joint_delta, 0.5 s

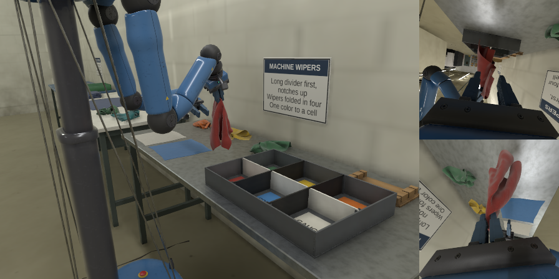R joints -17 0 134 16 -102 -65, 450 -42 306, 40 41 -82, -91 10 -40, 10. L joints 17 7 86 72 -108 -93, 460 120 215, -2 -95 -31, 100 -2 1, 38. Torso joints 816. Base. Camera -264 -1117 512, 50 82 -29, 85 -53 -5

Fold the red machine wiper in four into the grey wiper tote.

R500500500500500500496 L448551567456452588500 B500500500
